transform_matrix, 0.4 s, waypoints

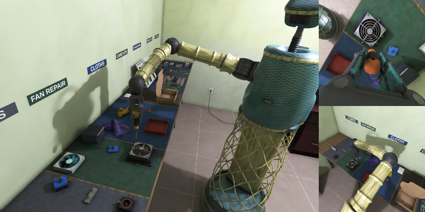R 737 -558 243, 1 0 -100, 78 -63 1, 31. Base. Camera 1353 160 858, -66 -58 -48, -68 73 6
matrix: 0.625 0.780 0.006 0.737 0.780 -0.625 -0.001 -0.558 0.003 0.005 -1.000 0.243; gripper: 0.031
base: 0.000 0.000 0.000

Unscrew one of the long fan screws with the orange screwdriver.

matrix: 0.602 0.798 0.006 0.737 0.798 -0.602 0.000 -0.557 0.004 0.004 -1.000 0.241; gripper: 0.000
